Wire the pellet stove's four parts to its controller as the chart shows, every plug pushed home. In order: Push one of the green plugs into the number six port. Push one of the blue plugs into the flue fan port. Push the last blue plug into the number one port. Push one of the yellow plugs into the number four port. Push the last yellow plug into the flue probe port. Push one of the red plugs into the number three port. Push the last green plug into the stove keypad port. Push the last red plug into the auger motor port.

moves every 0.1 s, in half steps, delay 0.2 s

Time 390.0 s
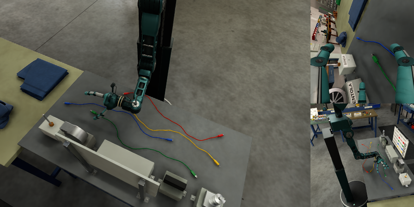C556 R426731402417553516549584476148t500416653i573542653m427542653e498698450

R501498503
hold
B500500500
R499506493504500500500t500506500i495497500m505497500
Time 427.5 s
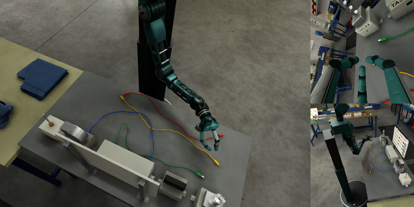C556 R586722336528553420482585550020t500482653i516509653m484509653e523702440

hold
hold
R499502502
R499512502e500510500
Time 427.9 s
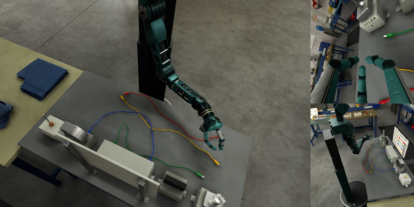C556 R588721336531553421481585549020t500482653i516509653m484509653e524701440

R500528500e500526500
R500544500e500540500
R501554498e501544498
R500552500e501544498
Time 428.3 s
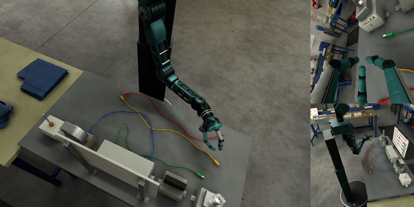C556 R588725336531553421481585549020t500482653i516509653m484509653e524706440

R500548500e500544500
R500544500e500544500
R500542500e500544500
R498542499e500544500
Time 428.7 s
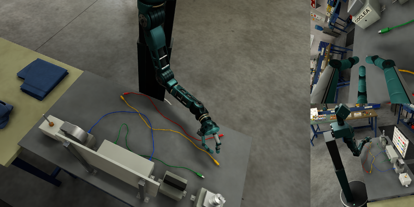C556 R588736336531553421481585549020t500482653i516509653m484509653e524715440

R498540499e500544500
R500530500e500544500
R500514500e500528500
hold
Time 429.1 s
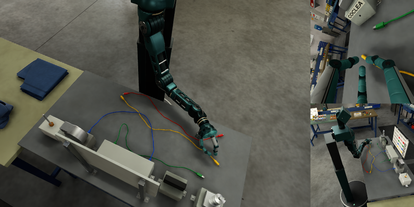C556 R588744336531553421481585549020t500482653i516509653m484509653e524724440

hold
hold
hold
R502508496
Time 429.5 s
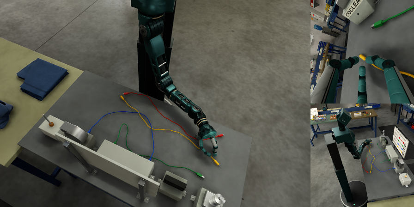C556 R588745336531553421481585549020t500482653i516509653m484509653e524725440

R504516491
R505518489
R504518491
R503518493
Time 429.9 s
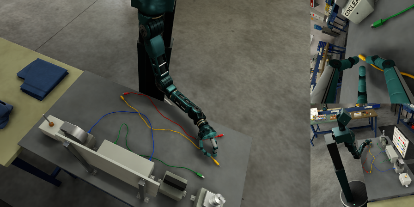C556 R588747335531553421481585549020t500482653i516509653m484509653e525724439

R502516494
R502512496
R501510498t500503500i497498500m503498500
R500512500t500505500i495497500m505497500
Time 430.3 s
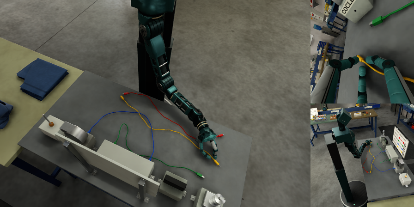C556 R589750333531553421481585549020t500482653i516509653m484509653e526724437

R500510500t500505500
R500510500t500505500i495497500m505497500
R500510500502500501500t500505500i496497500m505497500
R500510500t500505500i496498500
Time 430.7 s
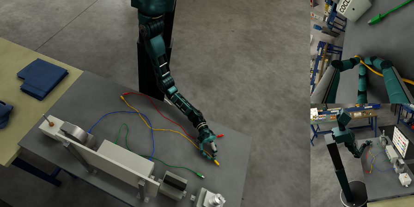C556 R589752333531553421481585549010t500487653i512507652m489507653e526723437

R500512500t500505500i496498500m505497500
Rt500505500i495497500m505497500
R502514501t500505499i499499499m506497499
Rt500506499i499500499m502499498
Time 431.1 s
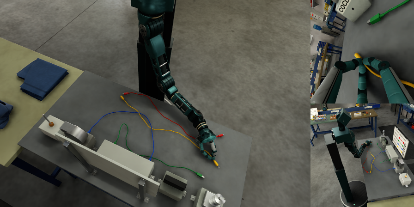C556 R589752333531552421481585549001t500492653i509505653m492505654e526723437

Rt500504499i496498498m505497498
Rt500509495i487493493m514492492
R500512500t500519487i475486482m526485481
R501506498t500529479i465480469m536479467
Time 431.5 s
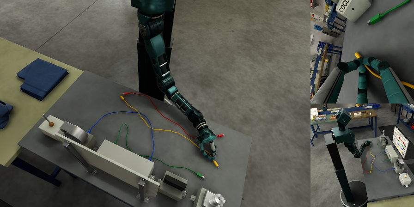C556 R589752333531552420481585549000t500494654i508505653m492504654e526723437

R500496500t500529478i463479465m538478463
R500480500
R500468500
R500474500
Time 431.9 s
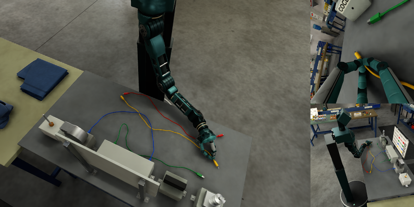C556 R589752333531553421481585550000t500495652i506504653m494503653e526724437

hold
R500498500
hold
hold
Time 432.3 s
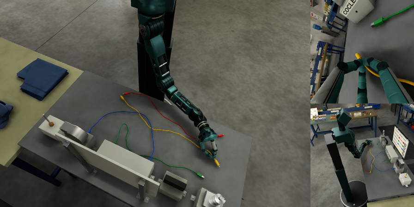C556 R589748333531553421480585550000t500495652i506504653m494503653e526724437

hold
R488492502498502499500
R476486501498506499500
R456490501498508499500
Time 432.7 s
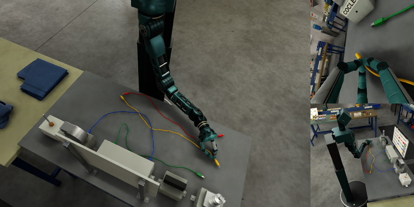C556 R589748333531553421481585550000t500495652i506504653m494503653e525724438

R443494502496510500500
R423500507496512500500
R412498508496516500500
R399500512496518500500
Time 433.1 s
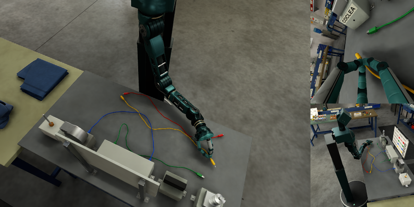C556 R580746334526551418484586549000t500495652i506504653m494503653e520727442

R394500514496522500500
R392502515497528503500
R393502516497534503500
R395494516497536503500
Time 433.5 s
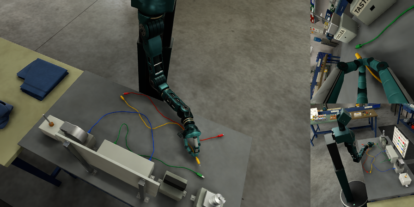C556 R559746336515549414490587548000t500495652i506504653m494503653e512730450

R397482517496534500500
R398468520494530499500
R399462522494528499500
R398464526496524500500
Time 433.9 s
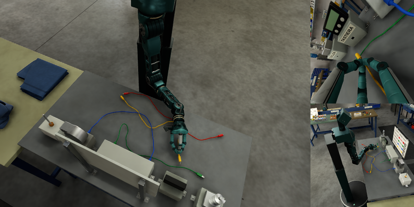C556 R537744339494547412501588547000t500495652i506504653m494503653e507731456

R399470529496522500500
R398484531496522500500
R398498531496524500500
R401512530498524499500
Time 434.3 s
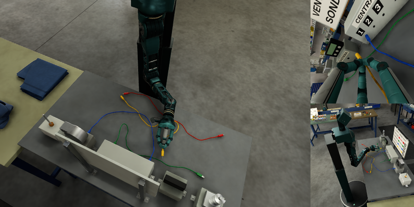C556 R515737345479544413509590543000t500495652i506504653m494503653e502732464

R406520527498522499500
R417524521500520500500
R430524516500518500500
R443522511501514498500
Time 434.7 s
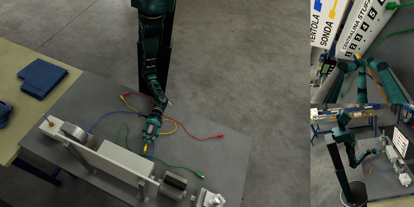C556 R495739351466543416516590540000t500495652i506504653m494503653e501732470

R453518508501512498500
R464512504500510500500
R471510503502508501500
hold
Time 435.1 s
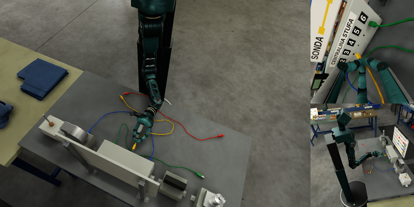C556 R483744353459544420520590539000t500495652i506504653m494503653e501732471

hold
R500500500
hold
hold
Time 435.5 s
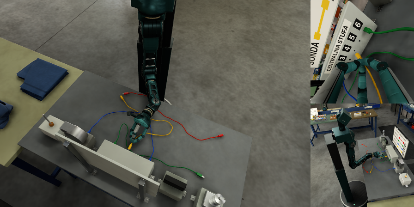C556 R481745353457544421521590539000t500495652i506504653m494503653e501732471

R499500497
R497498492
R496498490500502500500
R496500490
R498500490
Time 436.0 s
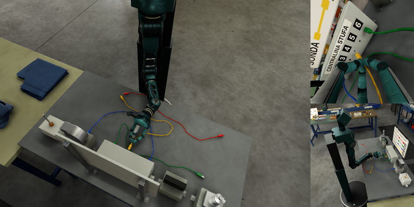C556 R480744352457544421521590539000t500495652i506504653m494503653e501732469

R497498492
R496498494
R496500494
R498500490
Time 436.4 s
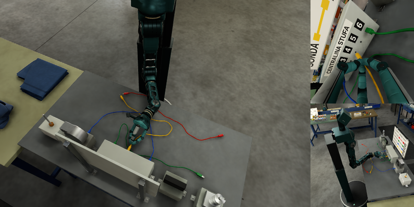C556 R479744350456544422521590539000t500495652i506504653m494503653e501732468

R498500488
R497500486
R495500485
R494500484
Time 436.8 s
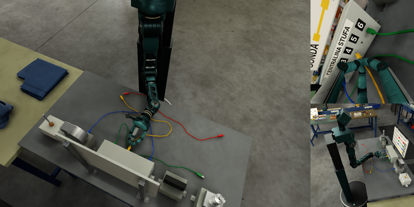C556 R479744349456544422521590539000t500495652i506504653m494503653e502732466

R492500483
R492500483
R491500481
R490500478
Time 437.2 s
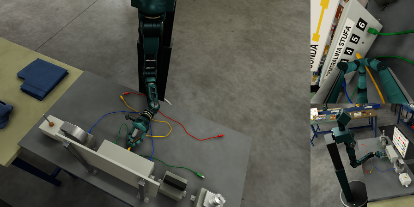C556 R478744347456544422521590539000t500495652i506504652m494503653e502732464

R489500476
hold
hold
hold
